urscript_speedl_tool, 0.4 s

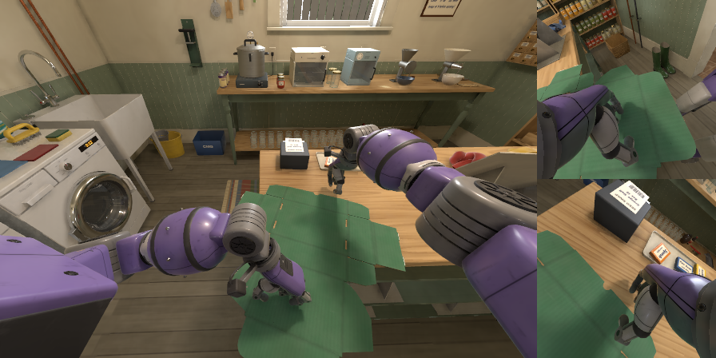R 228 457 442, -3 93 -37, 6 37 93, 29, tips 16 16 107, 16 78 107, 6 44 74, -10 40 66. L 20 477 112, -22 96 -19, -97 -21 7, 29, tips 16 -16 107, 16 -78 107, 6 -44 74, -10 -40 66. Base. Head 20 42. Camera 1379, 0 67 74, 100 0 0

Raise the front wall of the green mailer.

speedl(in_tool([0.000, 0.007, 0.018, 0.00, 0.00, 0.00]), a=5) # right
rq_move(177) # right
set_thumb([0.000, 0.000, 0.000]) # right
set_index([0.000, 0.000, 0.000]) # right
set_middle([0.000, 0.000, 0.000]) # right
set_ring([0.000, 0.000, 0.000]) # right
speedl(in_tool([-0.007, -0.013, 0.044, 0.00, 0.00, 0.00]), a=5) # left
rq_move(177) # left
set_thumb([0.000, 0.000, 0.000]) # left
set_index([0.000, 0.000, 0.000]) # left
set_middle([0.000, 0.000, 0.000]) # left
set_ring([0.000, 0.000, 0.000]) # left
set_base([0.000, 0.000, 0.000])
set_head([0.00, 0.00])
